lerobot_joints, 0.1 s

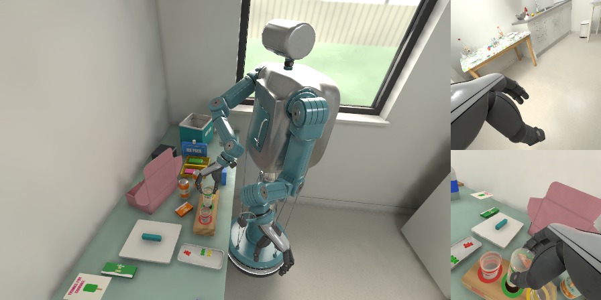R joints 62 -10 -106 85 -163 79 -48, 374 176 160, 9 40 -91, 98 -22 0, 39, tips 15 18 124, 21 72 125, 4 73 125. L joints -1 1 36 122 140 109 -81, 215 535 188, 22 28 -93, 83 -56 3, 64, tips 15 -7 124, 21 -87 125, 4 -86 125. Torso joints 455. Base. Camera 428 830 837, -15 -81 -57, -99 16 4
{"right_j1.pos": 62.0, "right_j2.pos": -10.0, "right_j3.pos": -105.8, "right_j4.pos": 84.5, "right_j5.pos": -163.2, "right_j6.pos": 79.0, "right_j7.pos": -48.4, "right_grip.pos": 41, "right_thumb_x.pos": 15.2, "right_thumb_y.pos": 18.2, "right_thumb_z.pos": 124.4, "right_index_x.pos": 20.9, "right_index_y.pos": 72.5, "right_index_z.pos": 125.1, "right_middle_x.pos": 3.8, "right_middle_y.pos": 72.8, "right_middle_z.pos": 125.0, "left_j1.pos": -0.7, "left_j2.pos": 0.7, "left_j3.pos": 36.4, "left_j4.pos": 122.0, "left_j5.pos": 139.6, "left_j6.pos": 109.1, "left_j7.pos": -80.6, "left_grip.pos": 67, "left_thumb_x.pos": 14.8, "left_thumb_y.pos": -7.0, "left_thumb_z.pos": 124.4, "left_index_x.pos": 21.1, "left_index_y.pos": -86.5, "left_index_z.pos": 125.4, "left_middle_x.pos": 3.7, "left_middle_y.pos": -86.4, "left_middle_z.pos": 125.3, "t1.pos": 454.6, "forward.pos": 0.0, "left.pos": 0.0, "turn_left.pos": 0.0}

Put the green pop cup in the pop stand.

{"right_j1.pos": 62.0, "right_j2.pos": -9.9, "right_j3.pos": -105.8, "right_j4.pos": 84.6, "right_j5.pos": -163.2, "right_j6.pos": 79.0, "right_j7.pos": -48.3, "right_grip.pos": 26, "right_thumb_x.pos": 16.2, "right_thumb_y.pos": 29.4, "right_thumb_z.pos": 122.5, "right_index_x.pos": 20.6, "right_index_y.pos": 66.2, "right_index_z.pos": 123.9, "right_middle_x.pos": 4.0, "right_middle_y.pos": 69.5, "right_middle_z.pos": 124.0, "left_j1.pos": -0.7, "left_j2.pos": 0.7, "left_j3.pos": 36.4, "left_j4.pos": 121.9, "left_j5.pos": 139.6, "left_j6.pos": 109.1, "left_j7.pos": -80.6, "left_grip.pos": 68, "left_thumb_x.pos": 15.0, "left_thumb_y.pos": -6.6, "left_thumb_z.pos": 124.4, "left_index_x.pos": 21.0, "left_index_y.pos": -86.7, "left_index_z.pos": 125.4, "left_middle_x.pos": 3.7, "left_middle_y.pos": -86.6, "left_middle_z.pos": 125.3, "t1.pos": 454.6, "forward.pos": 0.0, "left.pos": -0.1, "turn_left.pos": 0.0}
